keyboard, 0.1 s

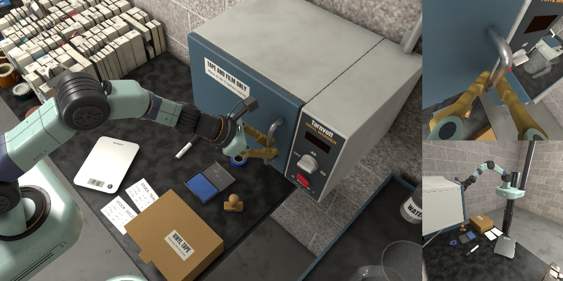R 110 647 466, 81 59 8, 10 0 -99, 11. Camera 1795, -3 80 60, 100 3 0

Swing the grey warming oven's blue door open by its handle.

> a6 s4 e1 x4
